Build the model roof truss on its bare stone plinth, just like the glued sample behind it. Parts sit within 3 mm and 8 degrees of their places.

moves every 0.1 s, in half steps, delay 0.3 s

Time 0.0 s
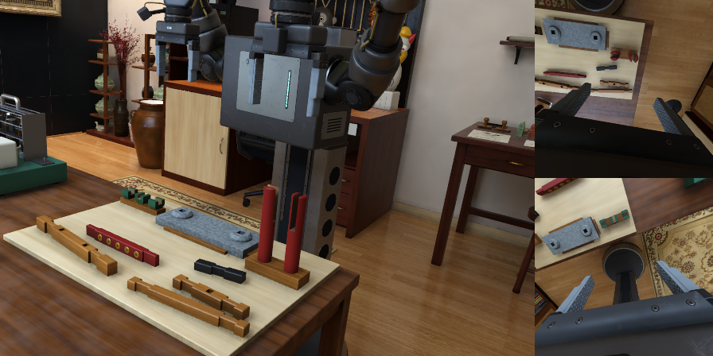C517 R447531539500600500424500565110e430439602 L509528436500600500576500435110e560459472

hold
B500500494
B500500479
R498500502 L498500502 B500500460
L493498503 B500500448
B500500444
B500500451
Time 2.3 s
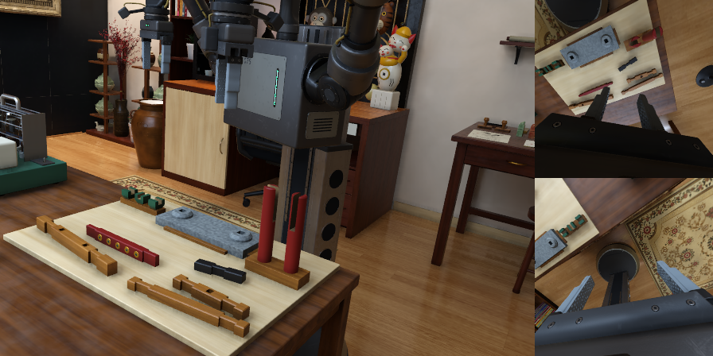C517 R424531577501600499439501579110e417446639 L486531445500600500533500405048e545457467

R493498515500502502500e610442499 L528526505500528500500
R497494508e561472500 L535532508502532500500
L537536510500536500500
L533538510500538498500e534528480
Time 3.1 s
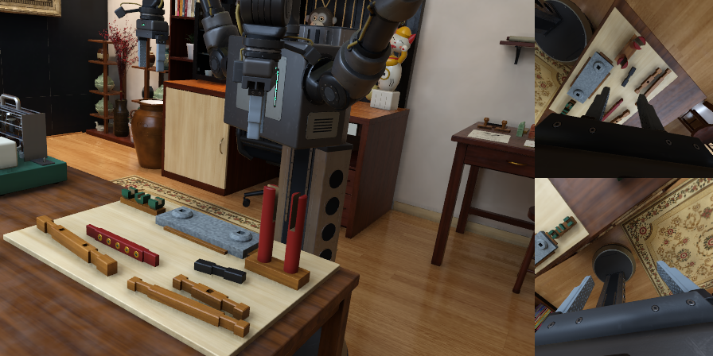C517 R420531585500600499440501580110e434437648 L500544449500600500484500401048e561466460

L525544506500536500500e519528487
L519544505500536500500
L513540504500530500500
L510530502500518500500
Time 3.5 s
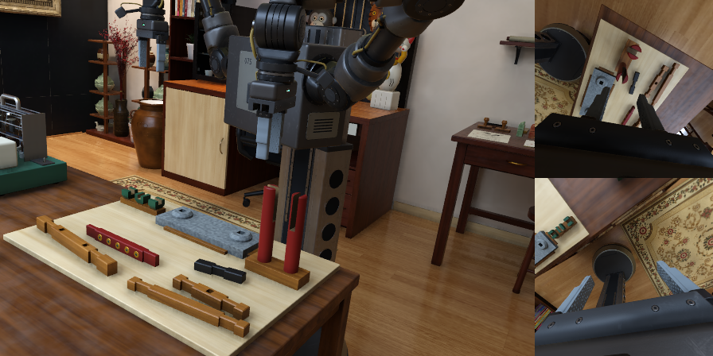C517 R420531585500600499439500580110e434437648 L506553450500600500458500409048e567473456

L504518501500508500500e502522488
Le500522488
L500504502
L500502500
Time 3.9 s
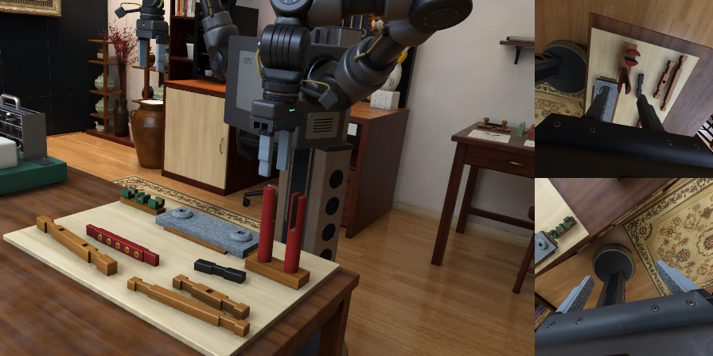C517 R420531585500600499439500580110e434437648 L508560450500600500444500417048e569478453

hold
hold
L500500500
hold
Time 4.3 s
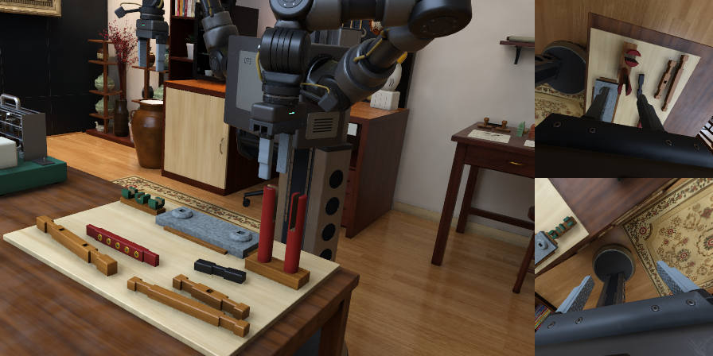C517 R420531585500600499439500580110e434437648 L508561451500600500444500417048e569480452

L500506500
L500526500
L498544498
L498558498
L498562500
L500554500
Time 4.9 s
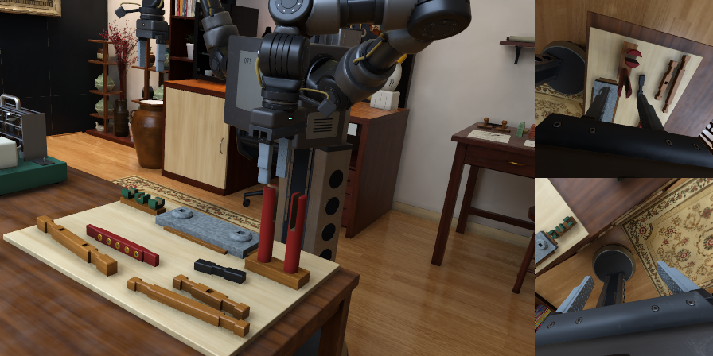C517 R420531585500600499440500580110e434437648 L508564450500600500444500417048e568481452

L500540500e497534485
Le502526490
L502506500
L500500500500500500500
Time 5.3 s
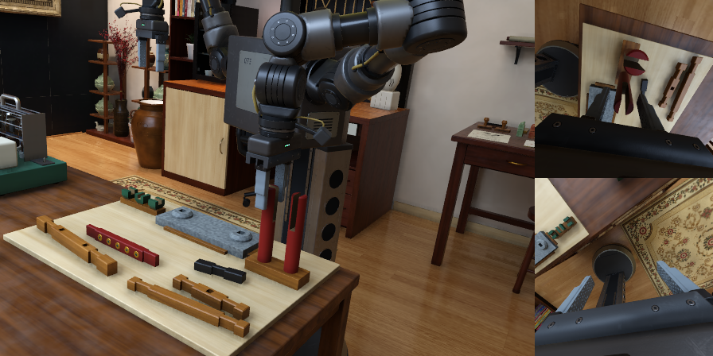C517 R420531585500600499439500580110e434437648 L508576450500600500444500417048e566487448

L500500500500500500460
L500498500500500500460
L500500500500500500460
hold
L500500500500500500466
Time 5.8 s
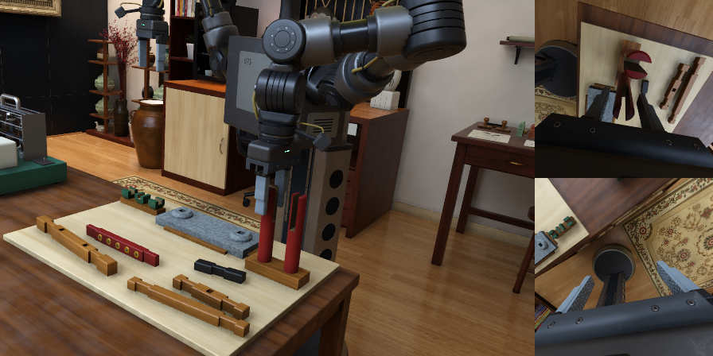C517 R420531585500600499440500580110e434437648 L508577450500600500444500417048e567490447

hold
hold
hold
L500480500
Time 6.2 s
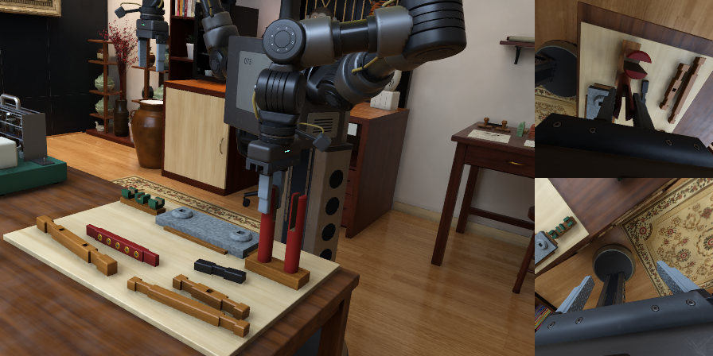C517 R420531585500600499440500580110e434437648 L508577450500600500444500417027e567490447

L497460504
L488448512
L475452526
L455458547e453454514
L436468562e432450515
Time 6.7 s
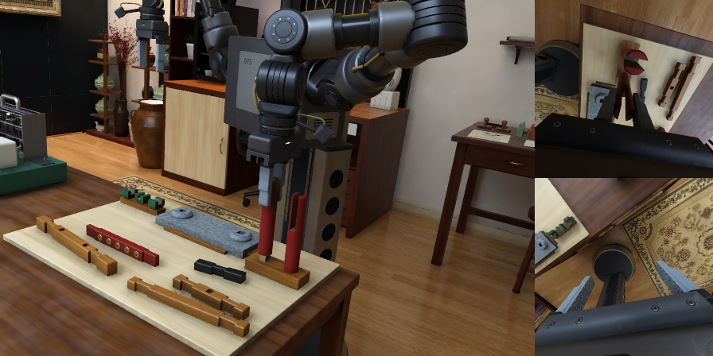C517 R420531585500600499439500580110e434437648 L508572450500600500444500417027e567489448

L426476572e418454516
L426482574e413464519
L426488576e411468523
L424490576e408472525
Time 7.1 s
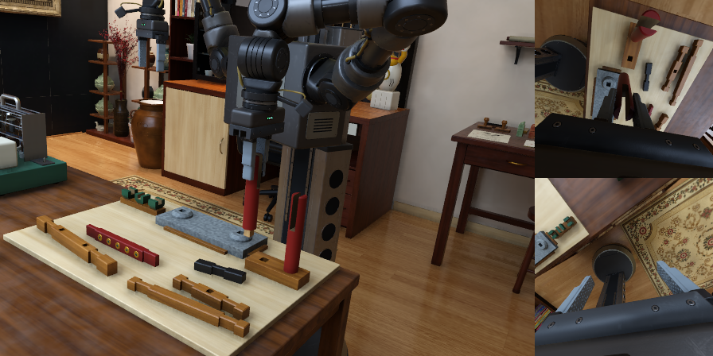C517 R420531585500600499440500580110e434437648 L498564460500600499444500417027e558480451

L424494576e408478529
L421496578e405482532
L424502576e406486536
L429504571e412492537
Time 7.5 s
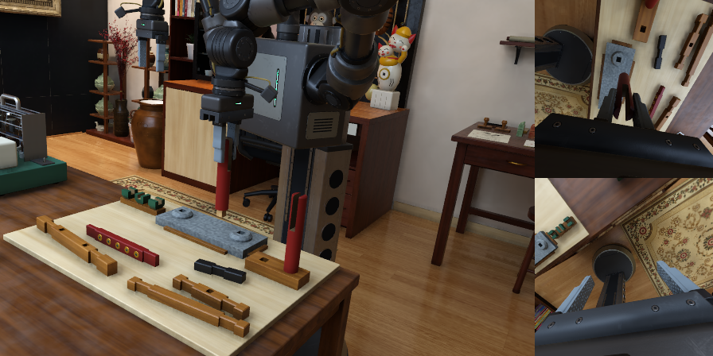C517 R420531585500600499439500580110e434437648 L482562476500600500444500417027e540473455

L439506560e427498534
L451508548e440502528
L468508533
L480506521
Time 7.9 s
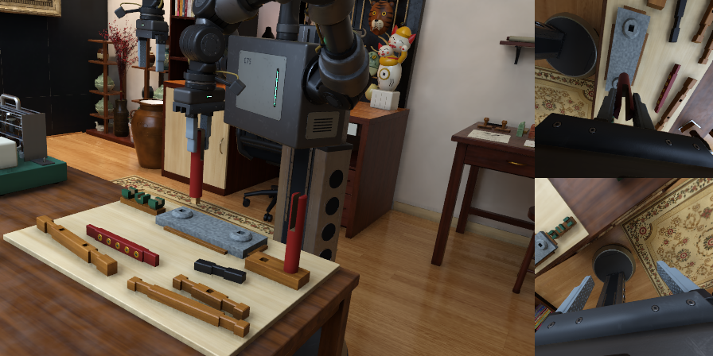C517 R420531585500600499440500580110e434437648 L467562491500600500444500417027e520469463

L492506509
L498504502
L500504500
hold
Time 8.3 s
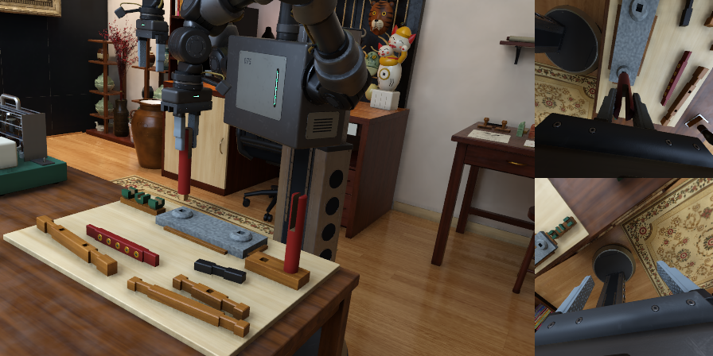C517 R420531585500600499439500580110e434437648 L460564498500600500444500417027e510470467

hold
hold
L500514500500502500500
L500526500
L500528500
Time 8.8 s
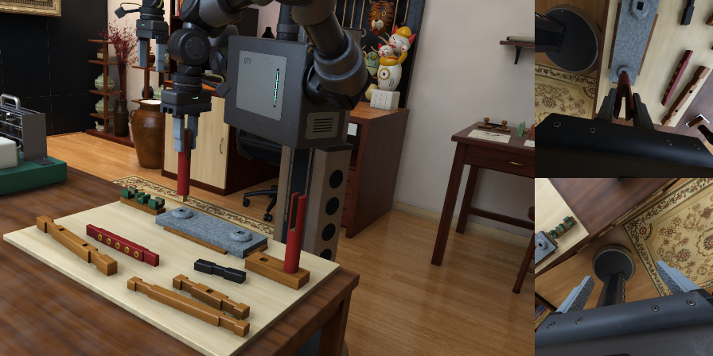C517 R420531585500600499440500580110e434437648 L460565498500600500444500417027e509471467

L500520500
L500516500
L500516500
L500520500
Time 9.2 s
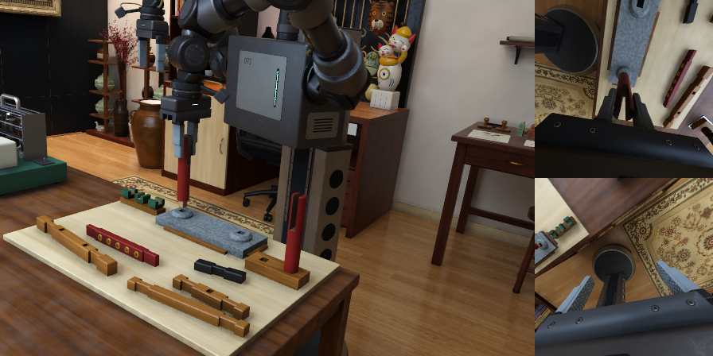C517 R420531585500600499440500580110e434437648 L460569498500600500444500417027e508473466

L500524500
L500518500
hold
hold
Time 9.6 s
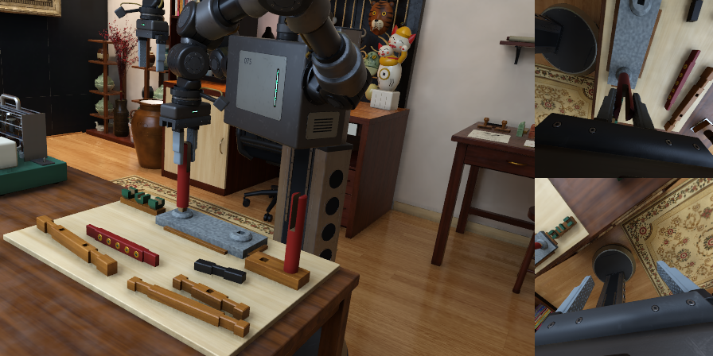C517 R420531585500600499440500580110e434437648 L460573498500600500444500417027e506477465

L500500500500500500515
hold
L500500500
hold
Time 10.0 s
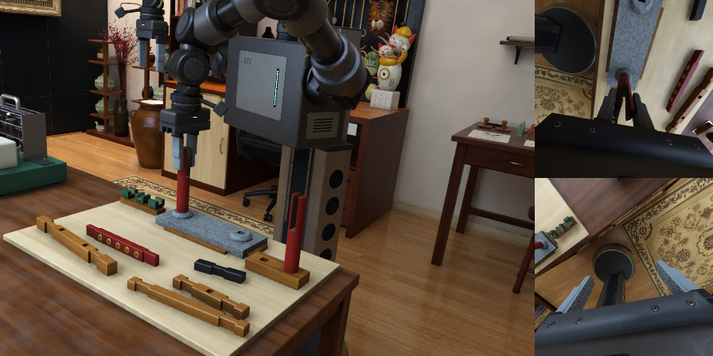C517 R420531585500600499440500580110e434437648 L460575498500600500444500417027e505477465

L500496500
L500474500e511478508
L500450500
L502440500
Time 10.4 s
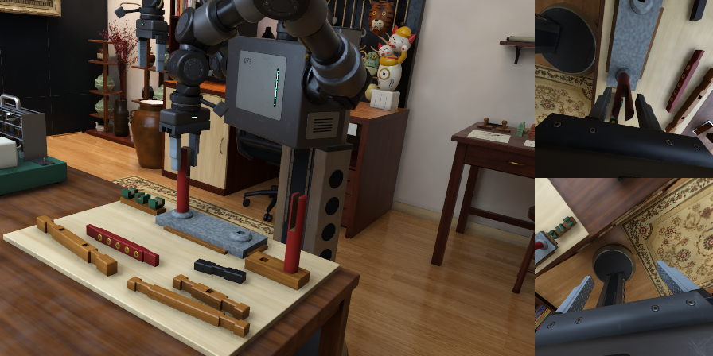C517 R420531585500600499440500580110e434437648 L460575498500600500444500417042e505477465

L507442497
L522452481
L541462461500500500506
L563474442e582488472
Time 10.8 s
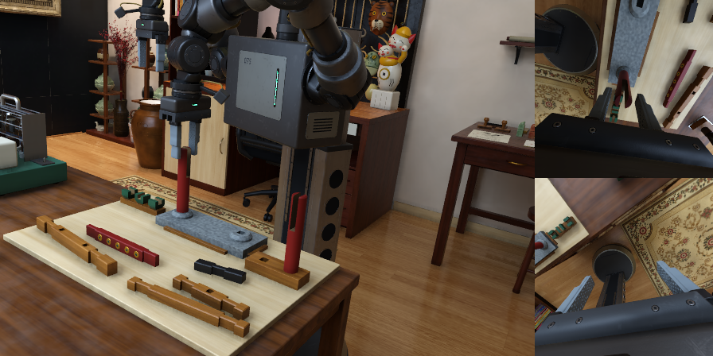C517 R420531585500600499440500580110e434437648 L460567498500600500444500417042e509472466

L575482432e593494468
L579488429e597504466
L579492429e597512468
L578494428e594516474
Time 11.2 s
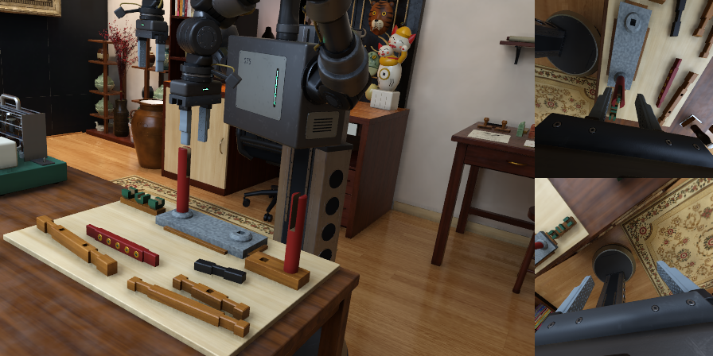C517 R420531585500600499440501580110e434437648 L468558491499600500444500417043e521468463

L578496428e593520478
L578498428
L579500429
L578502428
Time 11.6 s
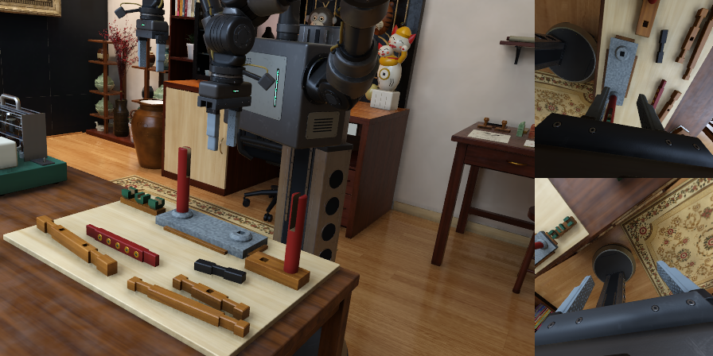C517 R420531585500600499440501580110e434437648 L484556476499600500444500417048e542470457

L578504428e581534492
L578506428498498498500e576534495
L573508430e569534498
L563510440e556524504
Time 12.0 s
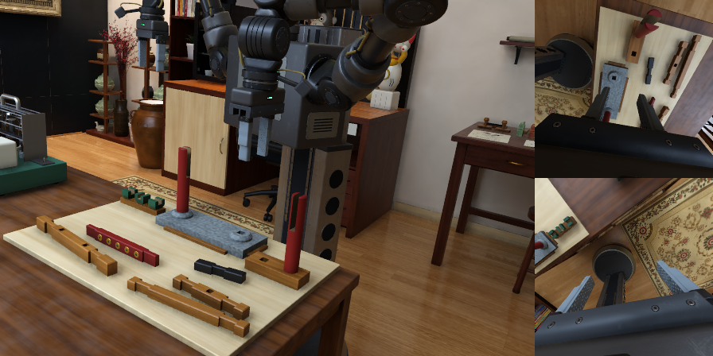C517 R420531585500600499439501580110e434437648 L503556459499600501443500418048e566479452

L551512452e543512508
L534508465e527504507
L522506479e515502505
L510504490
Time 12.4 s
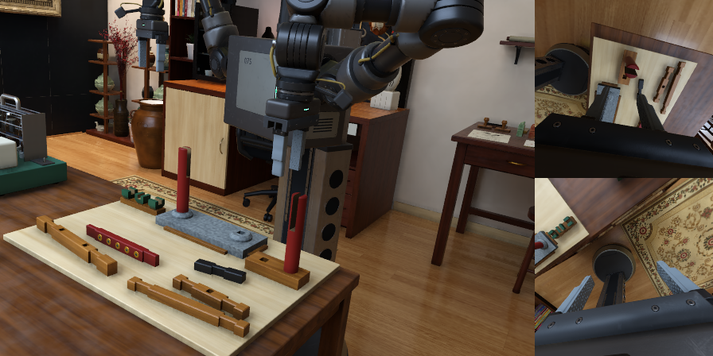C517 R420531585500600499440500580110e434437648 L516558447499600501444500417048e576484452

L503504496
hold
L500502500
L500502500
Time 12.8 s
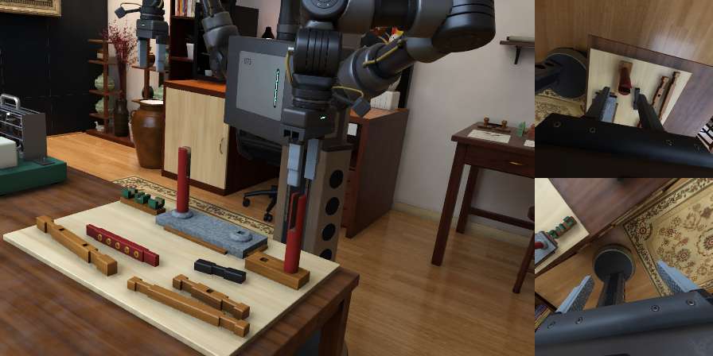C517 R420531585500600499440500580110e434437648 L521560442500600500444500417048e580485453

hold
hold
hold
L498520500
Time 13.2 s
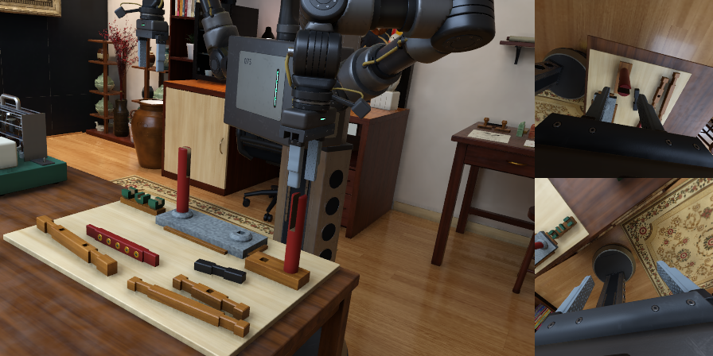C517 R420531585500600499440500580110e434437648 L521560442500600500444500417048e580485453

L498542500500500502500
L498560500
L500564500
L500556500
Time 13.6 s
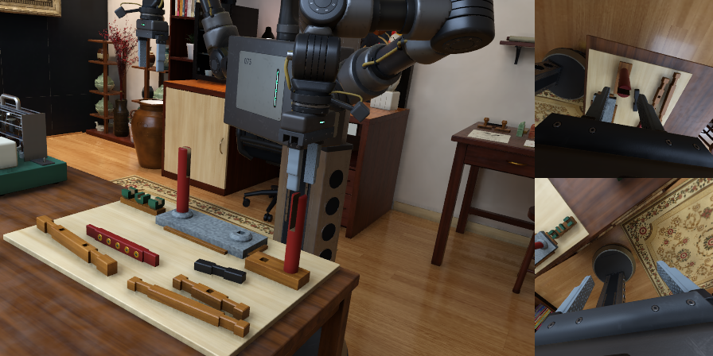C517 R420531585500600499440501580110e434437648 L521565442500600500444500417048e580487452

L500542500
L500522500
hold
hold
